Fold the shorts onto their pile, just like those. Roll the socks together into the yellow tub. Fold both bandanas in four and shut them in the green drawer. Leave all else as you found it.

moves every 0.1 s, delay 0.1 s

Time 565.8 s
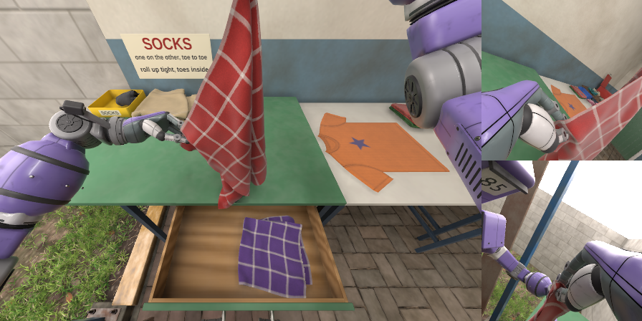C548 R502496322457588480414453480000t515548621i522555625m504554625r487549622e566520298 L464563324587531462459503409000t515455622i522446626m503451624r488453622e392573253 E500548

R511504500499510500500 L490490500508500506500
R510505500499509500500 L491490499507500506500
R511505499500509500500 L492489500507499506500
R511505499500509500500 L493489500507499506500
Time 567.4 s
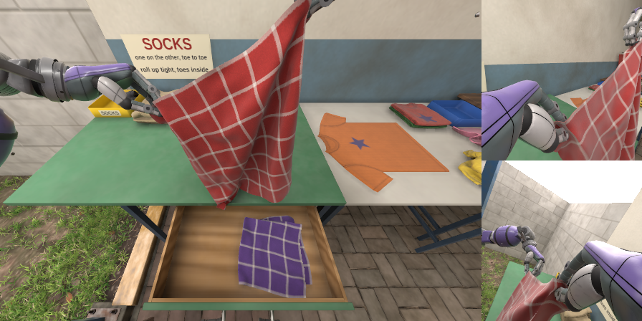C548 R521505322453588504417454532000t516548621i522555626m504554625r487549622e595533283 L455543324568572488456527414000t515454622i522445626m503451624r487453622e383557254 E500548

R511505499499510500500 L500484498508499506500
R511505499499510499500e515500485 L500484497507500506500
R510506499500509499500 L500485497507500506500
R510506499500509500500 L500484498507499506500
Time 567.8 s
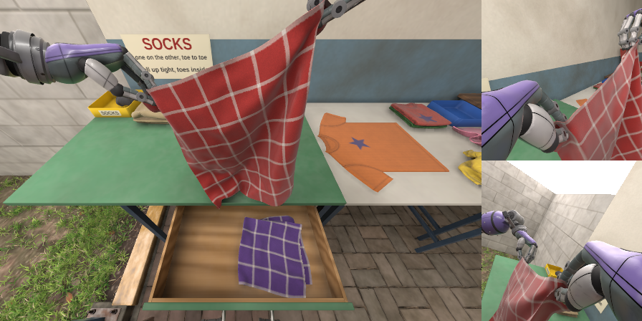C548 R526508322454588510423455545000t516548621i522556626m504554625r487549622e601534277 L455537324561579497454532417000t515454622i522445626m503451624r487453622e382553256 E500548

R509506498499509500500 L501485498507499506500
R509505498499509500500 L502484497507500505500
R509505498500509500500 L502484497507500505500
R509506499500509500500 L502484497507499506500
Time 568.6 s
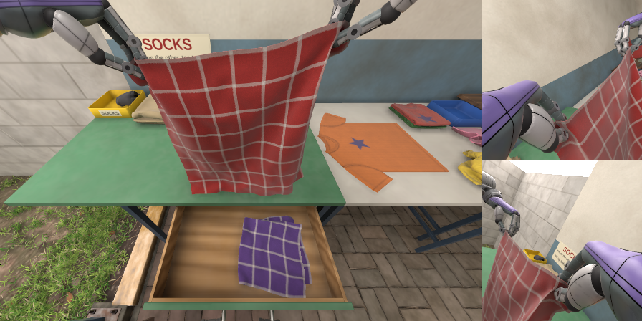C548 R534513321459589521438456565000t516548622i522556626m504553625r487549622e611535266 L456524322547587515449540424000t515454622i522445626m503451624r488453622e382545261 E500548

R507505497499509500500 L505483496507499506500
R506505498499509500500 L505484496506500505500
R504504499 L503490498504500503500
hold
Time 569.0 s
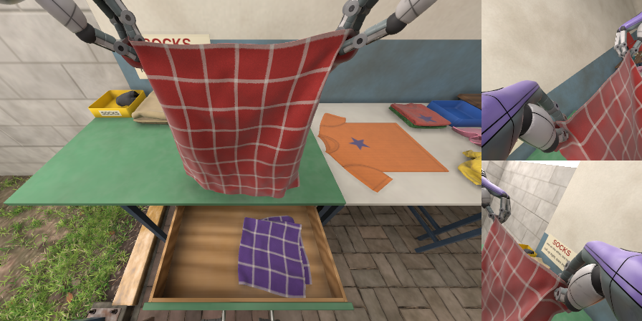C548 R537515320462589526447456573000t517548622i522556626m504553625r487549622e614535261 L457517321539589524447543427000t515454622i522445626m503451624r488453622e384540265 E500548

Rt502519490
hold
hold
hold
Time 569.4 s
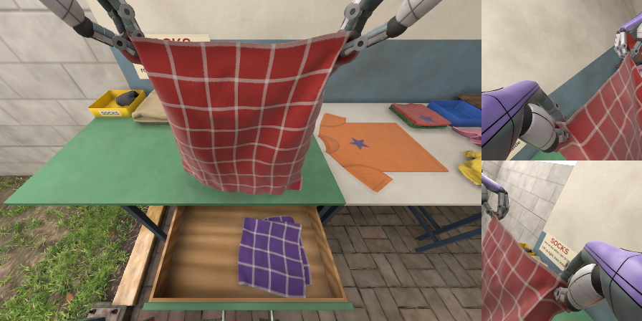C548 R537516320462589526448456573000t517548622i522556626m504553625r487549622e614535260 L458516321538589526446544428000t515454622i522445626m503451624r488453622e384540265 E500548

hold
hold
hold
R500500500500501500500
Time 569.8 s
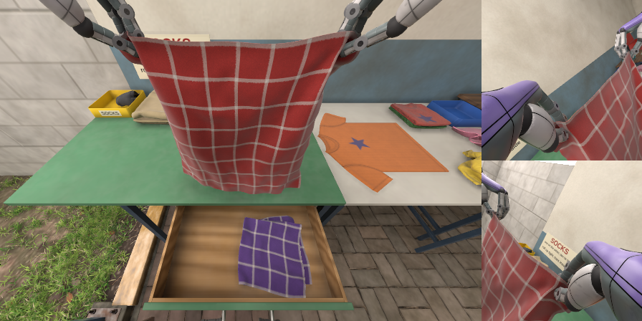C548 R537516320462589526447456573000t517548622i522556626m504553625r487549622e614535260 L457516321538589526446544428000t515454622i522445626m503451624r487453622e384540265 E500548

hold
hold
hold
hold
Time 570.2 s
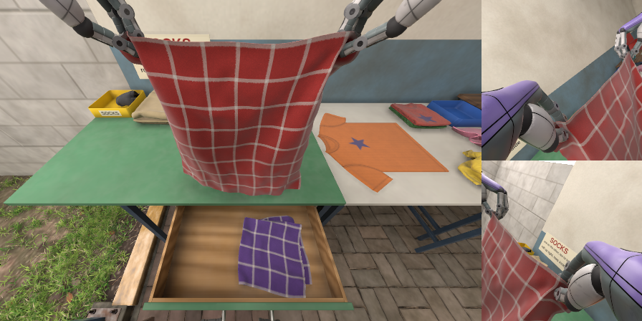C548 R537516320462589526448456573000t517548622i522556626m504553625r487549622e614535260 L457516321538589526446544428000t515454622i522445626m503451624r488453622e384540265 E500548

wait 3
R500500491500499499500 L499500491499501500500
R499500483499499499500 L499501483499501501500
R499501481499499499500 L499501480499501501500
R499501483499499499500 L499501483499501501500
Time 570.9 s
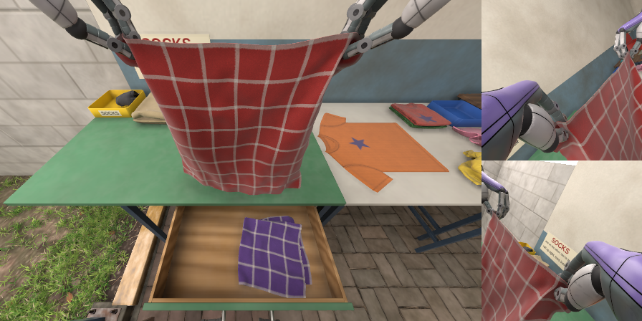C548 R537516316463589525447457573000t517548622i522556626m504553625r487549622e615534258 L457516317538589525446543428000t515454622i522445626m503451624r487453622e383540263 E500548

R499502487499498499500 L500502487499502501500
R500503490 L500502490
R500503492499499500500 L500503492499501501500
R500504495499499500500 L500504495499501501500
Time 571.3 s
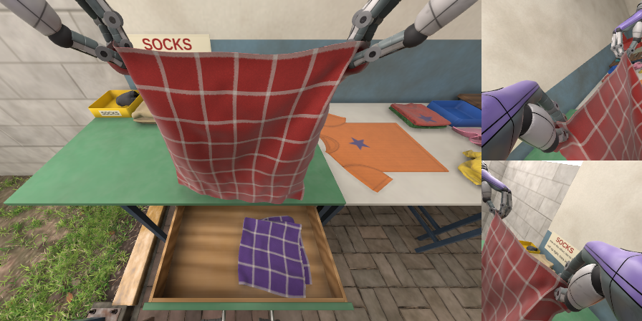C548 R537517310464590524445459572000t517548622i522556626m504553625r487549622e617534254 L457517311537590523444542429000t515454622i522445626m503451624r487453622e380539259 E500548

R500510498 L500510498
R500516500 L500516500500501499500
R500520501 L499521501
R500522502501500501500 L500523502501500499500
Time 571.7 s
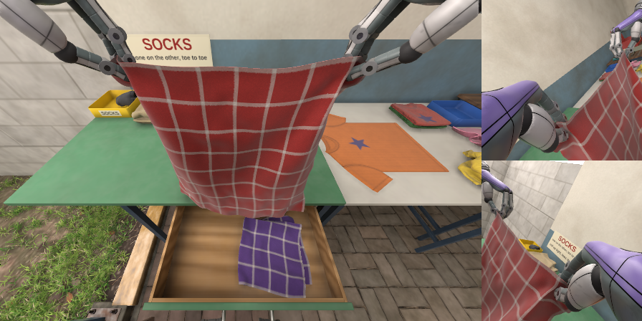C548 R537521309463590523444459572000t517548621i522556626m504553625r487549622e618534251 L457521309537590522443541429000t515454622i522445626m503451624r488453622e379541256 E500548

R501520505502500501500e506498481 L500520506502499500500
R501515510502501500500 L500515510502499500500e498505493
R501512517502502500500 L501512517502499500500e502506502
R501512524502502501500 L501512524502498500500
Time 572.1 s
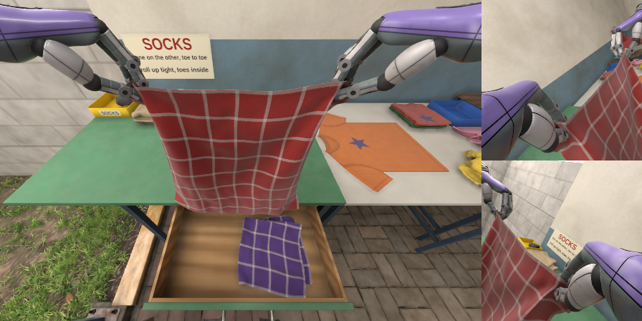C548 R537529311463589525445457572000t517548622i522556626m504553625r487549622e621535244 L457529312538589524444543430000t515454622i522445626m503451624r488453622e377544251 E500548

R501511529502501501500 L501511528502498499500
R502511531502501500500 L501510531502499500500
R501510530502502500500 L501510531502499500500
R501510530502502500500 L501510530502498500500
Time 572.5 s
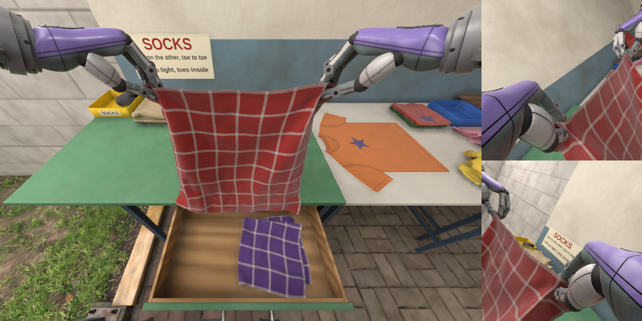C548 R538534323463588528447455571000t517548622i522556626m504553625r487549622e618540250 L458534324538588527445545430000t515454622i522445626m503451624r488453622e381549256 E500548

R501511530503502500500 L501511530503498499500
R502511529503502501500 L502510529503499499500
R502510530503501501500 L502511529503499500500i497525488
R502510530503501500500 L501510530503498500500
